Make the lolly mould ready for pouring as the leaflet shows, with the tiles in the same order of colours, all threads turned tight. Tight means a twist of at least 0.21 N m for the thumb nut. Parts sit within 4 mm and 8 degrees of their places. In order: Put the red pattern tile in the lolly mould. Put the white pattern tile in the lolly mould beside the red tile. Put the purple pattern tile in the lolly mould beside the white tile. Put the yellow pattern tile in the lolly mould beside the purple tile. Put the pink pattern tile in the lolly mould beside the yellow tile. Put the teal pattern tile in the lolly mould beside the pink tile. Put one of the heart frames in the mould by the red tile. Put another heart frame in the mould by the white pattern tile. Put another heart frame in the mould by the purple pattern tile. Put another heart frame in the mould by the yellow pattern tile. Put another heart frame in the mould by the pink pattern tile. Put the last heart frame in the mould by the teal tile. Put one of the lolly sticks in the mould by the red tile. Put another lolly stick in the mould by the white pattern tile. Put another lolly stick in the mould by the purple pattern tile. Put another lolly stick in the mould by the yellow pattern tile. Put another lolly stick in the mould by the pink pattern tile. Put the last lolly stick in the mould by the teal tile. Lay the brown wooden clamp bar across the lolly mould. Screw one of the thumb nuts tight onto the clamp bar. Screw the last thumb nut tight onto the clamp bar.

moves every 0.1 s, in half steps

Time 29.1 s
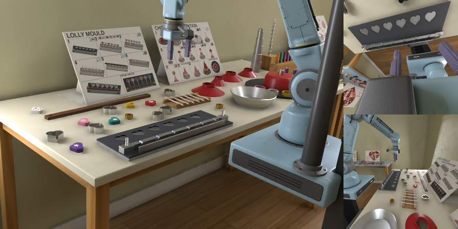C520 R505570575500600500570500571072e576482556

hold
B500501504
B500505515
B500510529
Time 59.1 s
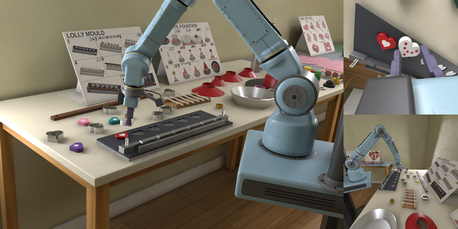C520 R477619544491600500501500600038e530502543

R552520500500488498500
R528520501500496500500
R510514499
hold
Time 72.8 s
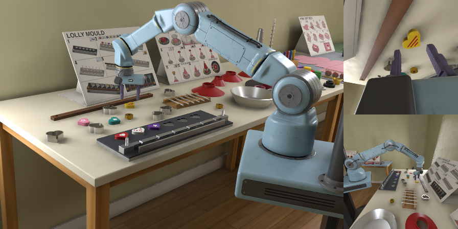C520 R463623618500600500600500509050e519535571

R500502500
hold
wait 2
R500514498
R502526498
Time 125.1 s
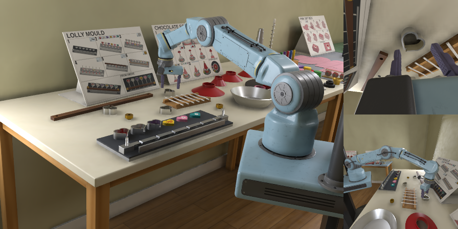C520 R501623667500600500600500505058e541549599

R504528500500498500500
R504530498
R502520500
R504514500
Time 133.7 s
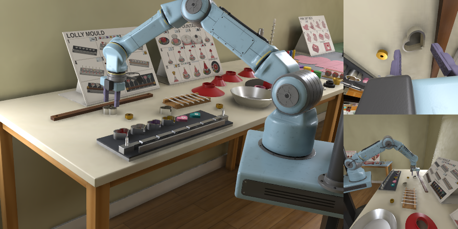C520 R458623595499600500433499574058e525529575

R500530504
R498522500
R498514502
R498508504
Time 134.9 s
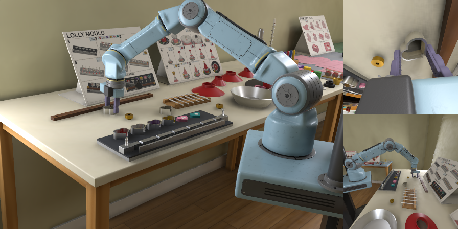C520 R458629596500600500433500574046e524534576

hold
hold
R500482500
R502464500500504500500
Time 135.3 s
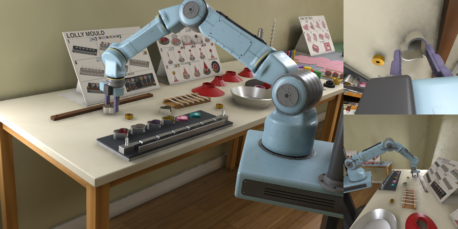C520 R458626596500600500433500574046e524533576

R517452496500524500500
R535452492500548500500
R554460486500568500500
R564474483498578500500
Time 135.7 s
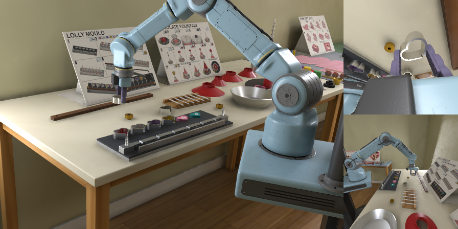C520 R467617594500600500467500595046e529521573

R568484484498584500500
R566490484500584500500
R564496483500584498500
R562498485500586498500
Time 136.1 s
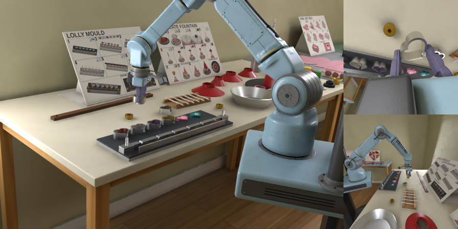C520 R480616591500600500523500597046e535509566

R562498485500584500500
R562500485500584500500
R562502485500584498500
R564504483498584498500
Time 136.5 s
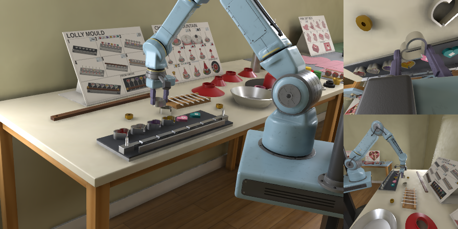C520 R495616587500600500582500557046e538502559

R568504484498582500500
R572506484500580500500
R564512483500568500500
R554516486500552498500
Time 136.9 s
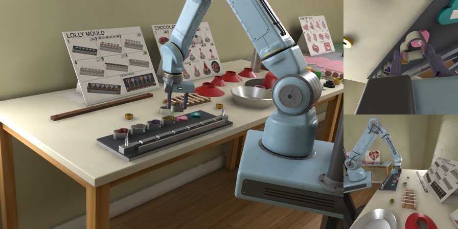C520 R510618584499600500600501505046e541497554

R537520492500530498500
R519518494500512500500
R508510499500504500500
R502504500
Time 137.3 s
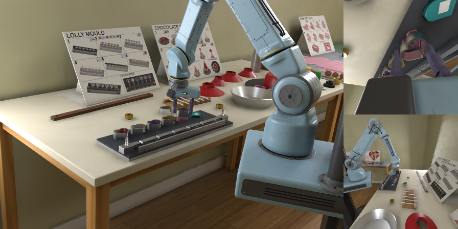C520 R514621583500600500600500494046e541498555

hold
hold
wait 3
R500502500
R500506498498500500500
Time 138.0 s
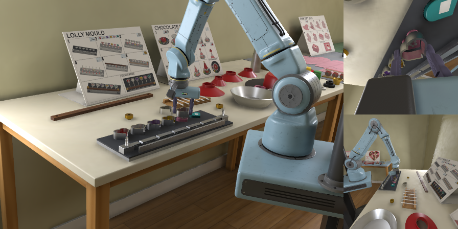C520 R514621583500600500600500495046e541498555

R500510498
R500508500
R500508502
R500508500
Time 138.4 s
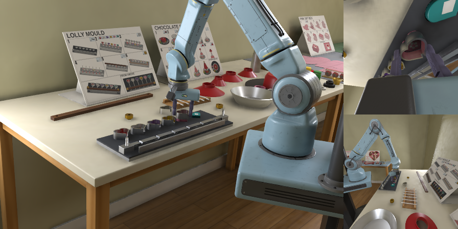C520 R514623583500600499600500495046e540499556

R500508500
R500508500
R500508500
R500508500
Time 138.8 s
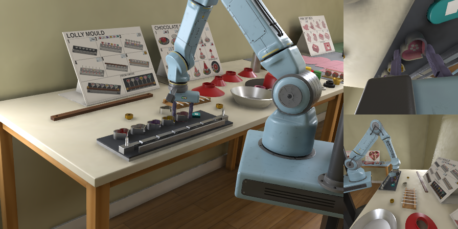C520 R514625583500600499600500495046e539500557

R502506500
hold
hold
R500500500500500500510
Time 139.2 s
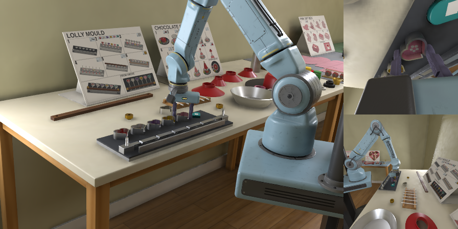C520 R514625583500600499600500495046e539501557

R500500500500500500508
hold
hold
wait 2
R496496502
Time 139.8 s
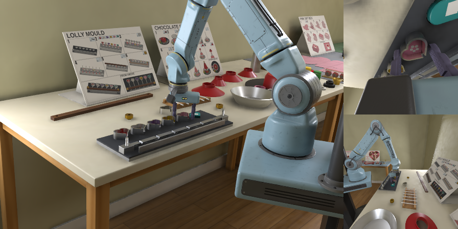C520 R514625583500600499600500495054e539501557

R494488501
R496474500
R498462504
R482462530500502500500e516490502
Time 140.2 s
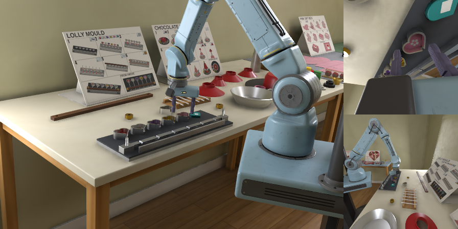C520 R512619584500600500600500494054e541498555

R465472560500504500504
R452488585500506500500
R447500592500508500500
R454514585500508500500
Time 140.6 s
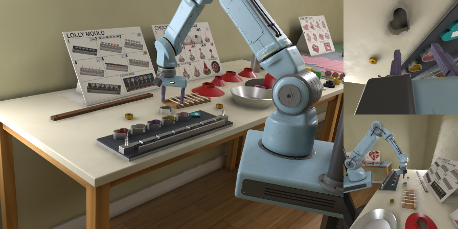C520 R503616600500600500600500490058e539503561

R464526564
R479528538500502500500
R492526517
R498514504
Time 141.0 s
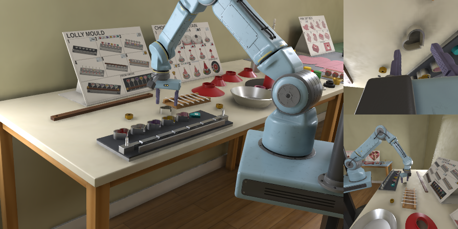C520 R498622610501600499599499488058e534511567

R498504500
hold
hold
hold
R502514500502502500500
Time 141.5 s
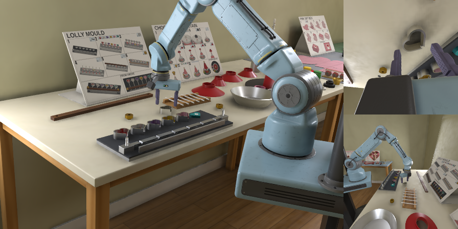C520 R498623610500600500599500487058e534512568

R502526500
R502528500
R502522500
R504514500
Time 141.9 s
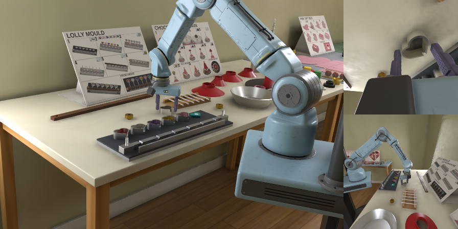C520 R498628610500600500599500487058e532514569

R504508500
R504504500
hold
hold
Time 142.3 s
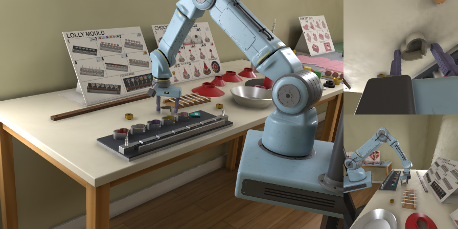C520 R499629610500600500599500487058e532515570

R500498498500500500483
hold
R500500500
hold
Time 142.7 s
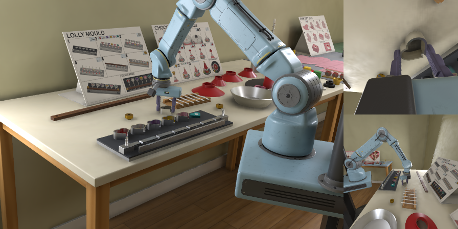C520 R499629609500600500599500487046e532515569

hold
hold
R498500500500500500492
hold
R500500500
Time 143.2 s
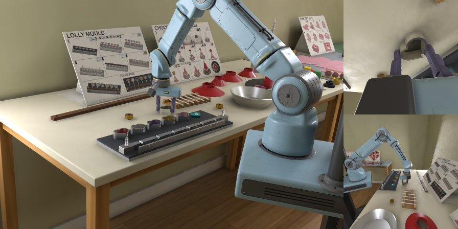C520 R499629609500600500599500487046e532515569

hold
hold
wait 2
R500484500
R502464498
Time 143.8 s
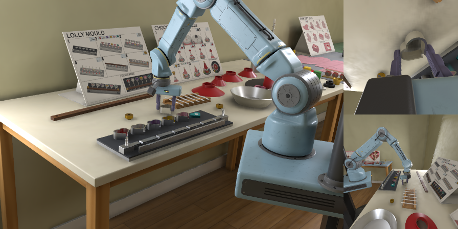C520 R499627610500600500599500487046e533514569

R513448493500498500500
R528444485500496500500
R551456474500496500500
R571474462500496500500
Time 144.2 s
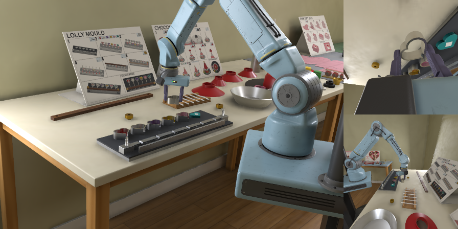C520 R507616605500600501599500489046e540504564

R580490457500494500500
R580502457500494500500
R567514464498496500500
R552520472
